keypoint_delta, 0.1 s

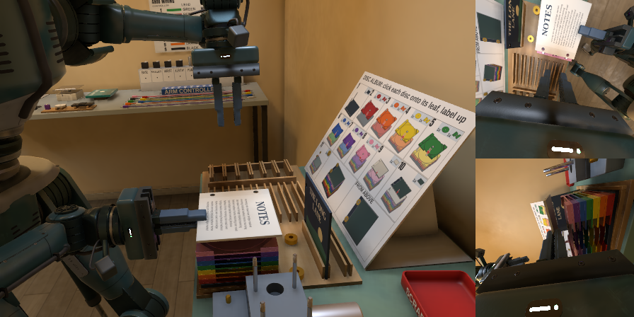R -77 310 490, 100 0 7, 0 100 0, 3. L -24 176 603, 1 99 -14, -100 0 -7, 18. Base. Camera 421, -2 39 92, 100 5 0

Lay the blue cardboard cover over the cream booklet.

R500501504499503501499494501 L531506484499502507499502507 B500500500
